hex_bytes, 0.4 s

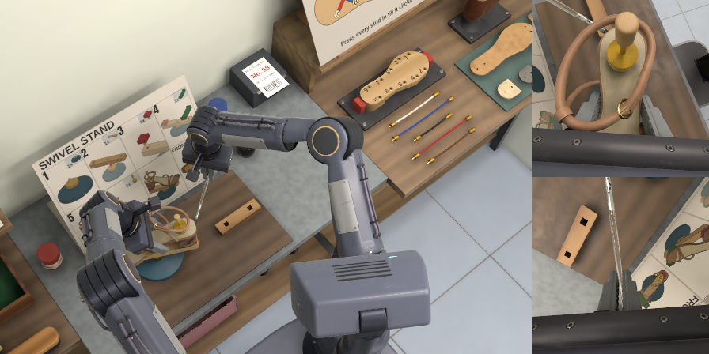R -73 1649 900, 1 100 0, -97 1 24, 5. L -181 1663 735, 49 87 12, 23 0 -97, 50. Base. Camera 2590, 4 88 48, 100 -4 0

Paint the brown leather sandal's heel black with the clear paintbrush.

6C7729863B0A89CCFEFFF804801801800800800B45800800800
